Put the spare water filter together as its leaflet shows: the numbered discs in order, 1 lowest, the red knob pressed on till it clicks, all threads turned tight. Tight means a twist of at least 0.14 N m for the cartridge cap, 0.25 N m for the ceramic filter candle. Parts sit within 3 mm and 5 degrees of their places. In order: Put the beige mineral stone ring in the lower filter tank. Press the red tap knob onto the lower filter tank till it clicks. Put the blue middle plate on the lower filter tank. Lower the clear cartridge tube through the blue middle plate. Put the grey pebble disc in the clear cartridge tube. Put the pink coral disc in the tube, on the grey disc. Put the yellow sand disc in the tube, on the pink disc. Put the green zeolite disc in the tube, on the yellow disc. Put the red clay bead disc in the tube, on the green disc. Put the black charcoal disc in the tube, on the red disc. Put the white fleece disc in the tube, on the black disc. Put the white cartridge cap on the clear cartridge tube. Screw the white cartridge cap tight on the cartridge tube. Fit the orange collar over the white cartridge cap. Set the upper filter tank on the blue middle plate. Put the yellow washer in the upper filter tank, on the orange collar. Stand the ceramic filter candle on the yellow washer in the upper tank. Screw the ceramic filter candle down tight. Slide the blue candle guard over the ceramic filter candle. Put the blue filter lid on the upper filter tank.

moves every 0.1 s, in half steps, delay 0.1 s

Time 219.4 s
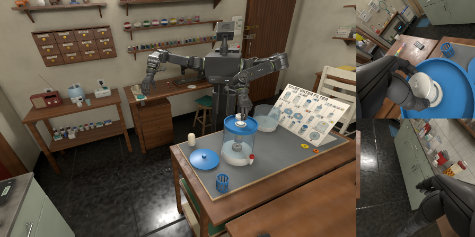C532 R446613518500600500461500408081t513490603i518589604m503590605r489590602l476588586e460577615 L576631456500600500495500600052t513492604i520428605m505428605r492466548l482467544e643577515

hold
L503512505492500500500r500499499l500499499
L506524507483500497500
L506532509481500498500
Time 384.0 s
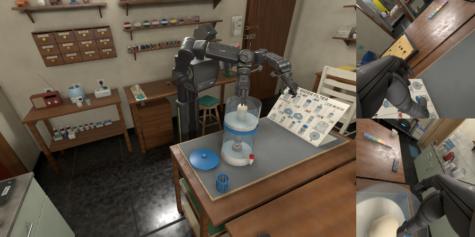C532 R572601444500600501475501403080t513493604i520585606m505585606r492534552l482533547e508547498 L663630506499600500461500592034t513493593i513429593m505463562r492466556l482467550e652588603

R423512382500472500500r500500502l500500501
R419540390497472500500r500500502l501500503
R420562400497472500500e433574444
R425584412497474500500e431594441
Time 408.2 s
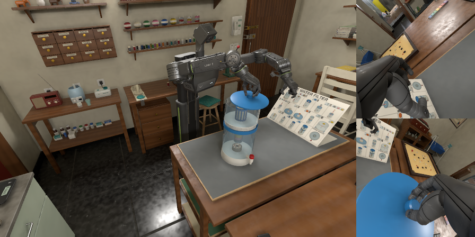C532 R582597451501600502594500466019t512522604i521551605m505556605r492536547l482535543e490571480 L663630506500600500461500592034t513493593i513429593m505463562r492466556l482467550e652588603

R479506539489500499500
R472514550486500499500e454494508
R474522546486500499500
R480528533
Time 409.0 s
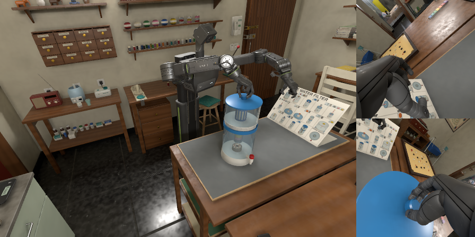C532 R577603458502600493594496466019t512522604i521551605m504555605r492536547l482535543e481572481 L663630505500600500461500592034t513493593i513429593m505463562r492466556l482467550e652588603

hold
Rt505531487
hold
R500504503
R498494501
R502484499
R510474484
R519468470
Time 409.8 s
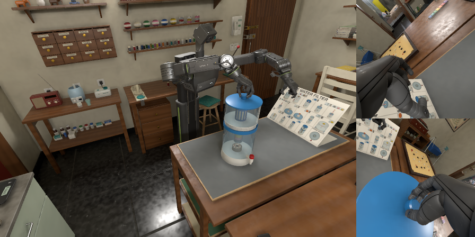C532 R578602458501600493594497466019t513522604i521551605m504556605r492536547l482535543e481572481 L663631505500600500461500592034t513493593i513429593m505463562r492466556l482467550e652588603

R523472465
R521478469t505531487i496484493
R513486481
hold
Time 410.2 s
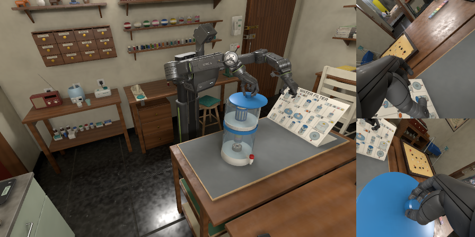C532 R581598453501600494594497466019t514522604i521552606m504555604r492536547l482535543e487571481 L663631505500600500461500592034t513493593i513429593m505463562r492466556l482467550e652588603

hold
hold
hold
hold
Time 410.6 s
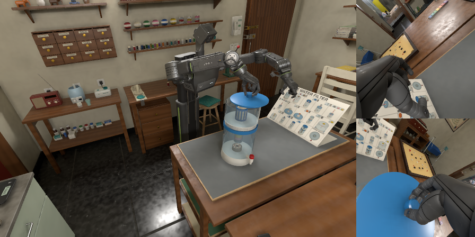C532 R582597452501600493594497466019t515522604i520552606m504555604r492536547l482535543e488571481 L663630506500600500461500592034t513493593i513429593m505463562r492466556l482467550e652588603

R487502516500500503500t501531487m500486494
R477508528501500504500
R475516532502500506500e479498503
R478526527e483502502
R486530517
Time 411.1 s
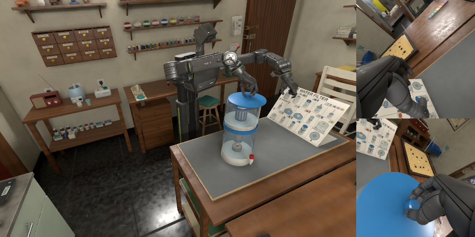C532 R579598455499600494594498466019t514522604i520552605m504555604r492536547l482535543e485571481 L663630505500600500461500592034t513493593i513429593m505463562r492466556l482467550e652588603

R492528509
R497520505
hold
hold
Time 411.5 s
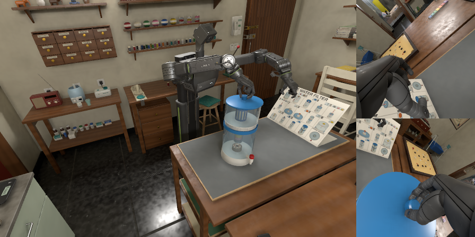C532 R578602457499600494594499466019t514522604i520551605m504555604r492536547l482535543e483571481 L663630506500600500461500592034t513493593i513429593m505463562r492466556l482467550e652588603

hold
R498500501
R498492501
R497488505
R495484510
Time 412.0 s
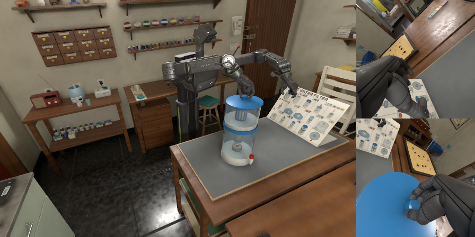C532 R578602457498600494594499466019t513522604i520551605m504555604r492536547l482535543e483571481 L663631506500600500461500592034t513493593i513429593m505463562r492466556l482467550e652588603

R493486511
Rt501531487
hold
hold
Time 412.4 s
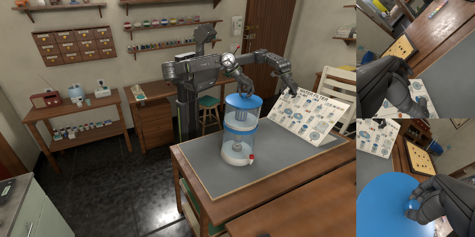C532 R577601458498600494594500466019t513522604i520551605m504555604r492536547l482535543e483571481 L663630506500600500461500592034t513493593i513429593m505463562r492466556l482467550e652588603

hold
R500502503
R500504503
R500508503
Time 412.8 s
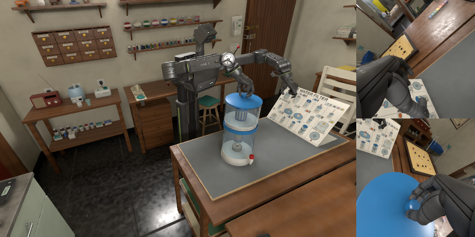C532 R577601458498600494594500466019t511522604i520551605m504555605r492536547l482535543e483571481 L663630505500600500461500592034t513493593i513429593m505463562r492466556l482467550e652588603

R500512503
R498514504
R497512503
hold
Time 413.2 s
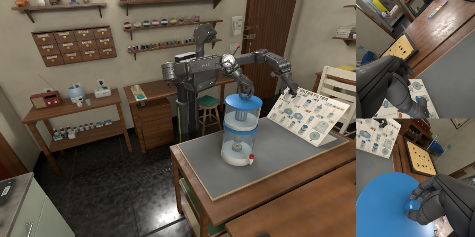C532 R577603458498600495594500466019t511522604i520551605m504555605r492536547l482535543e483572481 L663630506500600500461500592034t513493593i513429593m505463562r492466556l482467550e652588603

hold
R500502503
hold
hold
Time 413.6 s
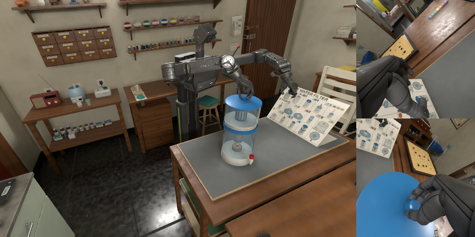C532 R577603458498600494594500466019t511522604i520551605m504555605r492536547l482535543e483572481 L663630506500600500461500592034t513493593i513429593m505463562r492466556l482467550e652588603

Rt504531487m501485493
hold
R499502498
R499500496
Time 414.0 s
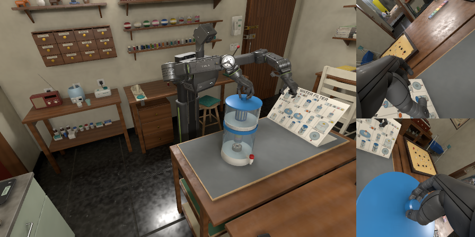C532 R578603458498600494594500466019t512522604i520551605m506555605r492536547l482535543e483572481 L663630506500600500461500592034t513493593i513429593m505463562r492466556l482467550e652588603

R498500494
R498500494
R498500494
hold
